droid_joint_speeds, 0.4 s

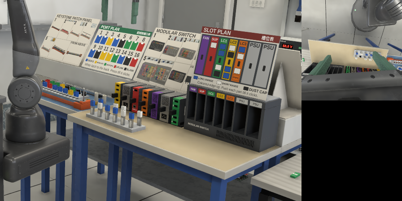R joints 49 2 70 0 109 -49, 218 -284 460, 0 0 -100, 0 100 0, 110. Torso joints 405. Base. Camera -1131 -1180 574, 85 47 -24, 50 -86 7

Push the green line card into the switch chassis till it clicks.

[0.00, 0.00, 0.00, 0.00, 0.00, 0.00, 0.00, 0.000, -0.039, -0.251, -0.005]
